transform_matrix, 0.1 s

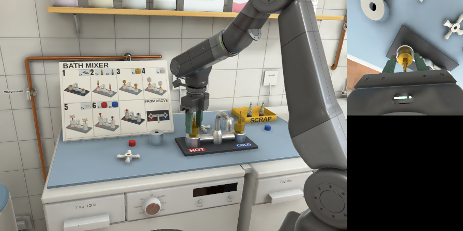R 533 -181 86, 0 0 -100, -3 -100 0, 50. Base. Camera 71 589 471, 54 -76 -36, -81 -59 3
matrix: 1.000 -0.027 0.000 0.533 -0.027 -1.000 0.001 -0.181 0.000 -0.001 -1.000 0.086; gripper: 0.050
base: 0.000 0.000 0.000

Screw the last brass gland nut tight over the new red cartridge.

matrix: 0.985 0.173 -0.001 0.533 0.173 -0.985 0.001 -0.182 -0.001 -0.001 -1.000 0.086
